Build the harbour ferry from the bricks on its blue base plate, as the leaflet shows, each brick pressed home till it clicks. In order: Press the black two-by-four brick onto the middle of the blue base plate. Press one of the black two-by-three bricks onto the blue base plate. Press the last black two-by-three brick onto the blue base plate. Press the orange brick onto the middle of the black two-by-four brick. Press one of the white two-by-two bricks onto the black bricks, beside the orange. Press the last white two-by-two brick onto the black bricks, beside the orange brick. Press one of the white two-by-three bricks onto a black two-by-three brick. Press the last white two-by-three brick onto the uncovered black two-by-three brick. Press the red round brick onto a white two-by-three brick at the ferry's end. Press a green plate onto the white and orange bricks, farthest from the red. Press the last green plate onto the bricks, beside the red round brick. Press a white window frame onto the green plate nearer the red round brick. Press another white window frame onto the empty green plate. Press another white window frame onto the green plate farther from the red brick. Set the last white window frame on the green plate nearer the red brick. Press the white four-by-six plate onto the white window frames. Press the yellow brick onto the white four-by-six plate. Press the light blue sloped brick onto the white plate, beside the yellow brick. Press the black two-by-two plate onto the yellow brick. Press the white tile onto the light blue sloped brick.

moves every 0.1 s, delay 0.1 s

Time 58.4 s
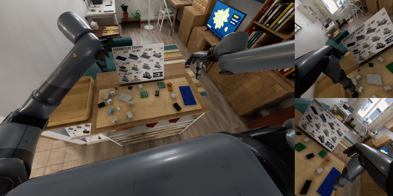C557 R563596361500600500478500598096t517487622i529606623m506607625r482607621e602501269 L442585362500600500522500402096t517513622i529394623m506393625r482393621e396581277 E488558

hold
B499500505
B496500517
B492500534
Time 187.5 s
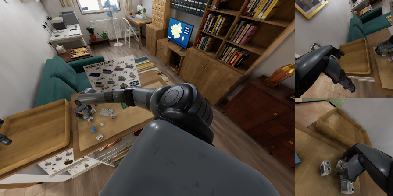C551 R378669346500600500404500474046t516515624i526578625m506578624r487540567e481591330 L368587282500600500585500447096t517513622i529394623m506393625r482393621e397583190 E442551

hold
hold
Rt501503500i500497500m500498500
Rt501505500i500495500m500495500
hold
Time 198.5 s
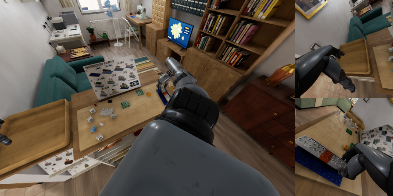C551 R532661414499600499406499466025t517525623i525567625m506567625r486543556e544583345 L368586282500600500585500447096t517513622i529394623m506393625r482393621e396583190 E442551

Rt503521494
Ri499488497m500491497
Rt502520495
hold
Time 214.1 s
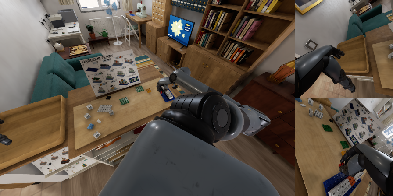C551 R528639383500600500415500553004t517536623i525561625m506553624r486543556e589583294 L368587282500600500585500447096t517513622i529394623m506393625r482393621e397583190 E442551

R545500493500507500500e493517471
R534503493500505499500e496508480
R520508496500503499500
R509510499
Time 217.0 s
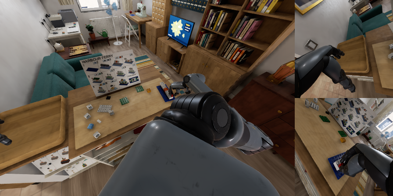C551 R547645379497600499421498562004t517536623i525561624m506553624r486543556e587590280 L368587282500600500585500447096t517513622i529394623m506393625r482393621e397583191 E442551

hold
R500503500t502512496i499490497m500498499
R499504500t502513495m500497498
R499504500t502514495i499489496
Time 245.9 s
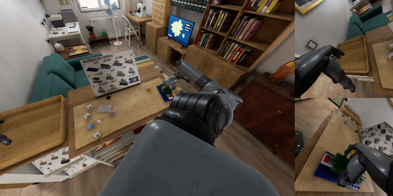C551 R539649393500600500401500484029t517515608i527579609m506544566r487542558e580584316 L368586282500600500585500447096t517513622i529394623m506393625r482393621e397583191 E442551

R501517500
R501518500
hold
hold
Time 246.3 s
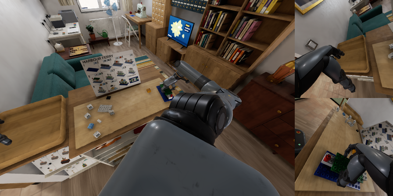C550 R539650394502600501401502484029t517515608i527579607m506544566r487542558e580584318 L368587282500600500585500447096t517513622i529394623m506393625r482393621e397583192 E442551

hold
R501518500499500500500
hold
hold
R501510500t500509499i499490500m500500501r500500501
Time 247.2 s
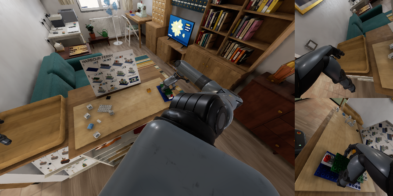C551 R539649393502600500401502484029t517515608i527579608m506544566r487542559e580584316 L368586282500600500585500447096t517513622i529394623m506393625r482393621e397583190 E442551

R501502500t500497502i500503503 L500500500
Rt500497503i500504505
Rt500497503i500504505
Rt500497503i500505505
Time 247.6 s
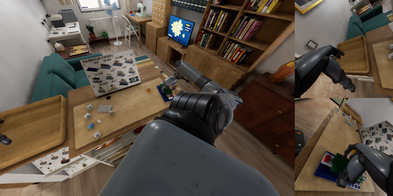C551 R540649393502600500401502484031t517513610i527579610m506544566r487542558e580584316 L368586282500600500585500447096t517513622i529394623m506393625r482393621e397583191 E442551

Rt500497503i500506504
Rt500499501i500507504
R501505500t500499502i501509505
R500503500t500498503i501511507m500500504r500499504
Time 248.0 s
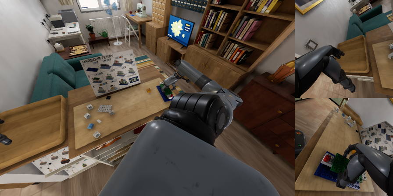C551 R540648393501600500401501484035t517510613i527579612m506544566r487542558e580584316 L368586282500600500585500447096t517513622i529394623m506393625r482393621e397583191 E442551

R499501500i501512508m500500506r500499505
R499500500i501512507m500500507r500499506
R499499500m500500505r500499505
R499493501i500496498m500500504
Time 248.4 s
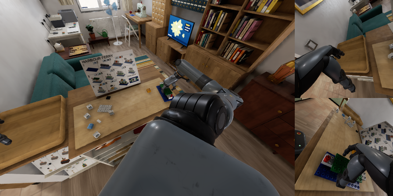C551 R539648393502600500401502484043t517508616i528592621m506544572r487541564e580583316 L368586282500600500585500447096t517513622i529394623m506393625r482393621e397583191 E442551

R500491499i499493497r500500502
R500493499i499493497
R500497499
hold
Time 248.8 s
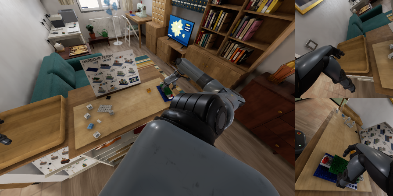C551 R539645393502600501401502484039t517508616i527585618m506544575r487540566e581582316 L368586282500600500585500447096t517513622i529394623m506393625r482393621e397583191 E442551

hold
R501501500
hold
R500497500
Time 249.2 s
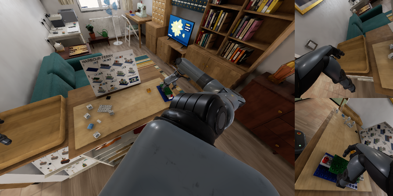C551 R540645393502600500401502484039t517508616i527584618m506544575r487540566e581582315 L368586282500600500585500447096t517513622i529394623m506393625r482393621e397583190 E442551

R499493500e503494501
R499489500
R500486500
R500487500
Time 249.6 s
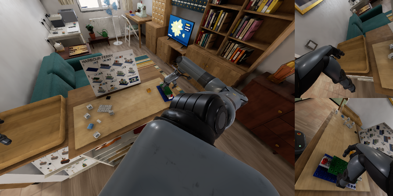C551 R539641393502600500401502484039t517508616i527584618m506544575r487540566e582580315 L368586282500600500585500447096t517513622i529394623m506393625r482393621e397583190 E442551

R500493499
hold
hold
hold
Rt500499501i500501501
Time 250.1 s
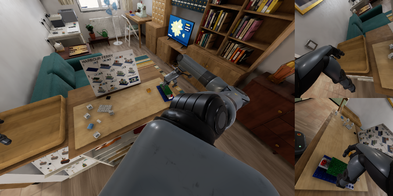C551 R539639393502600500401502484039t517508616i527584618m506544575r487540566e583579315 L368586282500600500585500447096t517513622i529394623m506393625r482393621e397583191 E442551

Rt500496504i500506504 L500500499
Rt500488507i501514507
Rt500483505i501516505
Rt500485503i501513502
Ri501507499
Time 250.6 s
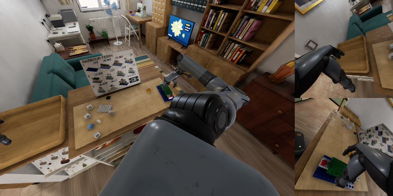C551 R539639393502600500401502484057t517497622i528598624m506544575r487540566e583579315 L368586282500600500585500447096t517513622i529394623m506393625r482393621e397583190 E442551

hold
Rt500498500
hold
hold
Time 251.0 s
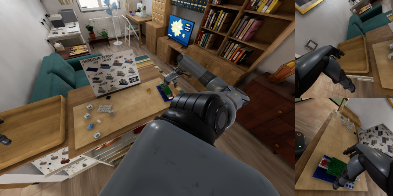C551 R539639393502600500401502484067t516488622i529602625m506544575r487540566e583579315 L368586282500600500585500447096t517513622i529394623m506393625r482393621e397583190 E442551

R491498500t501506502i500497500
R480497500t500511502i499492500
R466499501t500514502i499491500
R455501502t500511500i499493499
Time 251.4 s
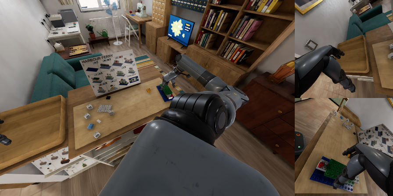C551 R535638393502600500401502484061t517493624i528597626m506544575r487540566e582580316 L368586282500600500585500447096t517513622i529394623m506393625r482393621e397583190 E442551

R448501501500499501500t500510500i499493499
R445501499t500509499i499491499
R445501496t500511500i499490500
R445501493500500501500t500502500i500498500e485503515
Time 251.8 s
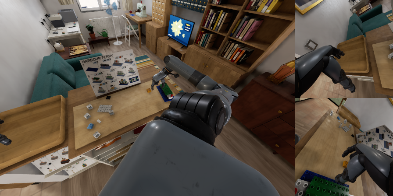C551 R514639393502600500401502483042t517506624i527586625m506544575r487540566e577582322 L368586282500600500585500447096t517513622i529394623m506393625r482393621e397583190 E442551

R445501489t501514499i499487499m500500498r500500498
R446501486t500502500i500496500m500501500r500500501
R447502483500500502500m500500501r500500501
R448501481t499498500m500500501
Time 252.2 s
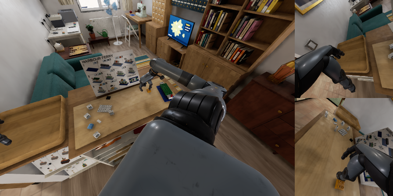C551 R491640389502600500401502483025t517517623i526575625m506544574r487540566e570584328 L368586282500600500585500447096t517513622i529394623m506393625r482393621e397583190 E442551

R449501478500499501500
R450501475
R452502472
R453501470500500502500
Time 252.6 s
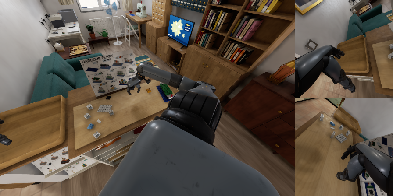C551 R469640379501600499402501482028t517515623i526577625m506544575r487540567e562587333 L368586282500600500585500447096t517513622i529394623m506393625r482393621e397583190 E442551

R455501467
R457501465
R459501463500499501500
R461501461
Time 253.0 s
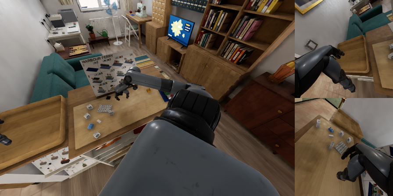C551 R449641366500600499402500482028t516515623i526577625m506544575r487540567e553592335 L368586282500600500585500447096t517513622i529394623m506393625r482393621e397583190 E442551

R466503462
R472504466500500502500
R482507475
R490510486
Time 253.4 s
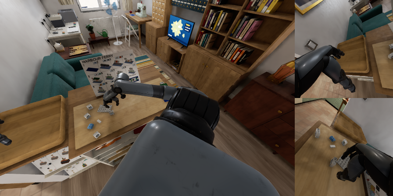C551 R435642350499600499402499481028t516515623i526577625m506544575r487540567e545598335 L368587282500600500585500447096t517513622i529394623m506393625r482393621e397583190 E442551

R496508494
hold
hold
hold
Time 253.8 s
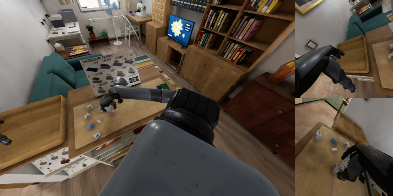C551 R432645346498600499402498481028t516515623i526577625m506544575r487540567e543600333 L368586282500600500585500447096t517513622i529394623m506393625r482393621e397583190 E442551

hold
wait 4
R500500501
hold
hold
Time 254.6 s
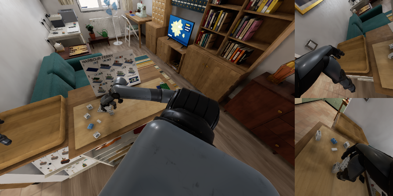C551 R432645346498600499402498481028t516515623i526577625m506544575r487540567e543600333 L368587282500600500585500447096t517513622i529394623m506393625r482393621e397583190 E442551

hold
R501506499
R501512497500499500500
R501515497
R501513499
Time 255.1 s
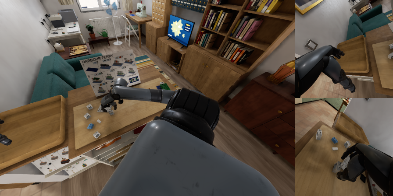C551 R432648346498600499402498481028t516515623i526577625m506544575r487540567e543600333 L368586282500600500585500447096t517513622i529394623m506393625r482393621e397583190 E442551

R500510500
R500507500
R500504500
hold
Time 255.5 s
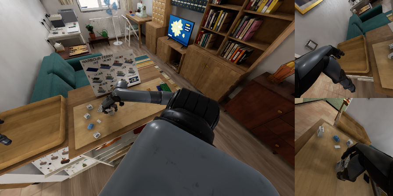C551 R432652345498600499402498480028t516515623i526577625m506544575r487540567e543602332 L368587282500600500585500447096t517513622i529394623m506393625r482393621e397583190 E442551

hold
Rt501503500i500497500
Rt500505500i499495500
Rt500505500i499494500
Rt500504500i500494500
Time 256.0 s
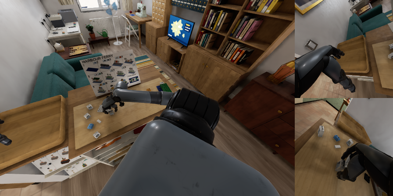C551 R432653345498600499402498480025t517517623i526575625m506544575r487540567e543602332 L368587282500600500585500447096t517513622i529394623m506393625r482393621e397583190 E442551

Rt500504500i499494500
Rt500504500i499494500
Rt500504500i499494500
Rt500499500i500498500
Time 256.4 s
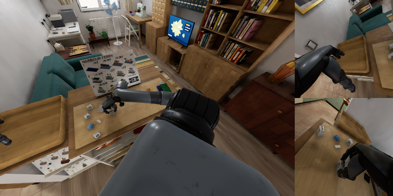C551 R432653345498600499402498480017t517522624i525568625m506544575r487540567e543602332 L368587282500600500585500447096t517513622i529394623m506393625r482393621e397583190 E442551

Rt501505499i500493498m500500499r500500499
Rt501512498i499488496m500500497r500500497
Rt502517496i499485495
Rm500500497r500500497
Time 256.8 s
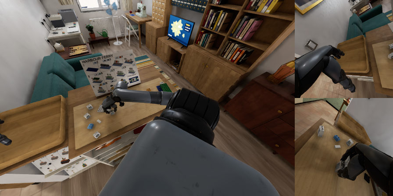C551 R432653346498600499402498480015t516522624i525565625m506544573r487540565e543602332 L368587282500600500585500447096t517513622i529394623m506393625r482393621e397583190 E442551

Rt503517496i499485495m500500497r500500497
Rm500500497r500500497
Ri499484495m500500497r500500497
R500498500m500500497r500500497
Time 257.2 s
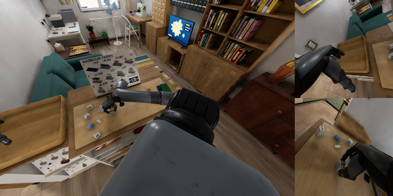C551 R432653346498600499402498480014t516523623i525565625m506544570r487540562e543602332 L368586282500600500585500447096t517513622i529394623m506393625r482393621e397583190 E442551

R500492500
R502485501500501500500m500500497r500501497
R510481506500506500500
R519480514500511500500m500500497
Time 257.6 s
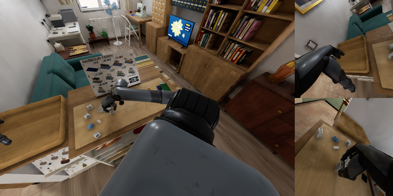C551 R433648346498600499402498482014t516523623i525565625m506544566r487541558e544601332 L368587282500600500585500447096t517513622i529394623m506393625r482393621e397583190 E442551

R528484526500517500500m500501498r500501499
R533490535500522500500
R537494538500523499500
R539495538500522499500e524498484
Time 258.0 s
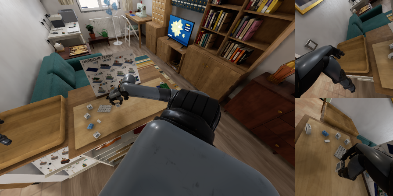C551 R445642358497600500400497509015t516523623i525565625m506545564r487542557e553598330 L368586282500600500585500447096t517513622i529394623m506393625r482393621e397583190 E442551

R541495535500522500500
R542495532500521500500
R544495529500520499500
R546495528500520499500
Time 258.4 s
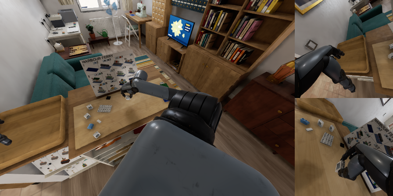C551 R463640373498600500408498540015t516523623i525565625m506545564r487542557e564597322 L368587282500600500585500447096t517513622i529394623m506393625r482393621e397583190 E442551

R547495526501520499500
R548495523501520500500
R549495520500520500500
R550495517500520499500
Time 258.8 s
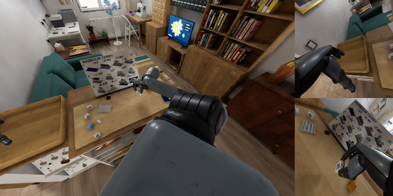C551 R483638384498600501424498565015t516523623i525565625m506545564r487542557e572596313 L368587282500600500585500447096t517513622i529394623m506393625r482393621e397583190 E442551

R551495514500520499500
R552495512500521499500
R553495509500521499500
R553494506501521499500t505516497r500501499
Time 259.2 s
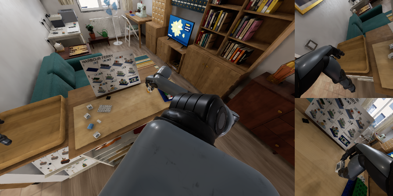C551 R505636390498600501447498585015t516523623i525565625m506545564r487542557e578596303 L368587282500600500585500447096t517513622i529394623m506393625r482393621e397583190 E442551

R552494503501522499500
R550495501500522500500
R542498499500519500500
R531502499500515499500
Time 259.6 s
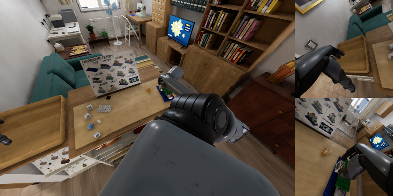C551 R527633391499600502477498597015t517523624i525565625m506545564r486543556e581596292 L368587282500600500585500447096t517513622i529394623m506393625r482393621e397583190 E442551

R518507499500509499500
R507510499
R501507499
R500503500
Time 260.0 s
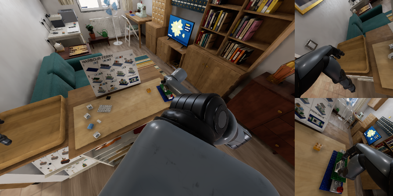C551 R534636391500600502487498599015t517523624i525565625m506545564r486543556e581598286 L368587282500600500585500447096t517513622i529394623m506393625r482393621e397583190 E442551

Rt503517496
hold
hold
hold
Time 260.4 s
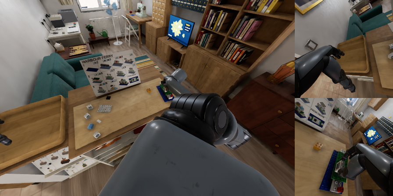C551 R534637391500600502487498599015t517523624i525565625m506545564r486543556e581598286 L368587282500600500585500447096t517513622i529394623m506393625r482393621e397583190 E442551

R500500500500501500500
hold
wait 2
R500503499
R500506499500501499500
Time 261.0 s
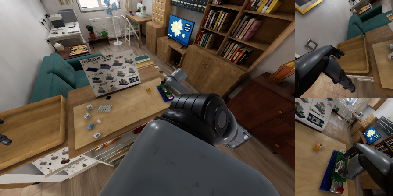C551 R534637391500600502488498599015t517523624i525565625m506545564r486543556e580598286 L368587282500600500585500447096t517513622i529394623m506393625r482393621e397583190 E442551

R500506499500502499500
R500504499
R499503498
R499501498
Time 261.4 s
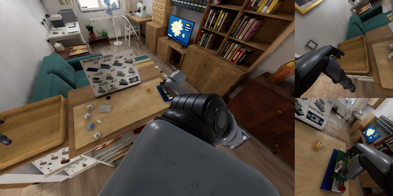C551 R534639390501600502490498599015t517523624i525565625m506545564r486543556e580599286 L368587282500600500585500447096t517513622i529394623m506393625r482393621e397583190 E442551

R501500498
R502500498
R502500500
R501500502
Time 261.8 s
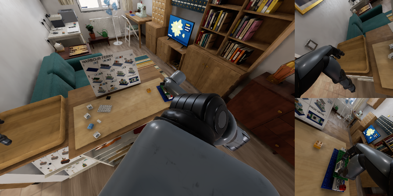C551 R534639390501600502490498599015t517523624i525565625m506545564r486543556e580599285 L368587282500600500585500447096t517513622i529394623m506393625r482393621e397583190 E442551

hold
R499500501
hold
R499500499
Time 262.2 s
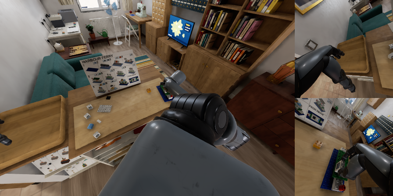C551 R534639390501600502490498599015t517523624i525565625m506545564r486543556e580599285 L368587282500600500585500447096t517513622i529394623m506393625r482393621e397583190 E442551

R500500499
hold
hold
Rt502517496
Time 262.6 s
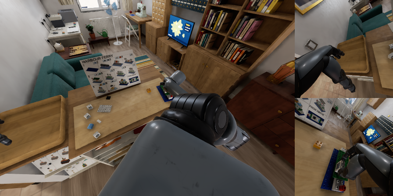C551 R534639390501600502490498599015t517523624i525565625m506545564r486543556e580599285 L368587282500600500585500447096t517513622i529394623m506393625r482393621e397583190 E442551

hold
hold
R500502500t504524493i498477491r500500501
R500505500t505529491i498473489
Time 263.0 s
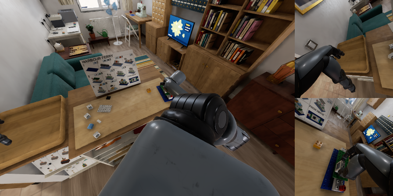C551 R534639390501600502490498599015t516524624i525565625m506545564r486543556e580599285 L368587282500600500585500447096t517513622i529394623m506393625r482393621e397583190 E442551

R500507499t505530490i498472488
R500508500499500500500
hold
R501506500
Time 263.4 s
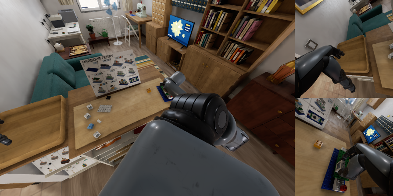C551 R534640390501600502490498599013t515525623i525565625m506545564r486543557e579600286 L368587282500600500585500447096t517513622i529394623m506393625r482393621e397583191 E442551

hold
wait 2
R501503500t507534487i497466484
R500501500t506527491i498473489
R500501500t502509498i499490497
